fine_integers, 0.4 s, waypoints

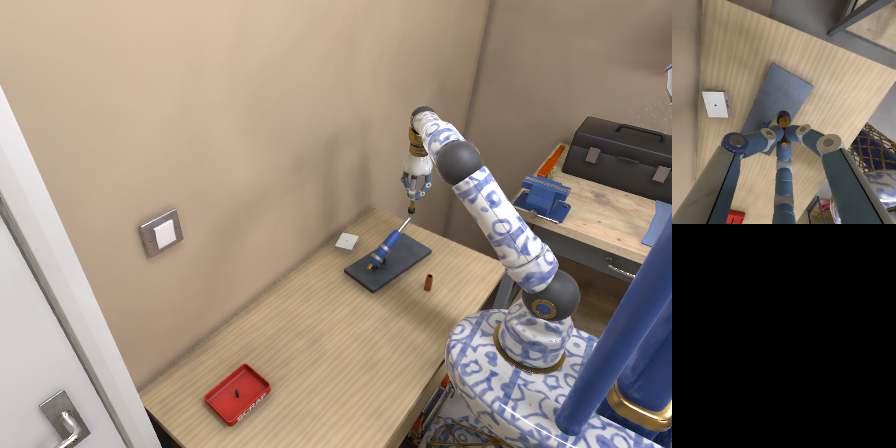R 515 -286 232, -1 0 -100, -97 25 1, 4, tips 0 -9 147, 8 6 147, -10 6 147. Base. Camera 67 807 977, 45 -66 -60, -82 -57 1
51504,-28586,23203,19156,-24812,-38,420,0,-933,14659,775,552,14745,-996,567,14652,0,0,0

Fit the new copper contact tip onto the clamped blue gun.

51551,-28565,23473,24361,-19860,-50,1036,0,-1267,14587,1102,722,14685,-1328,718,14585,-15,-3,0
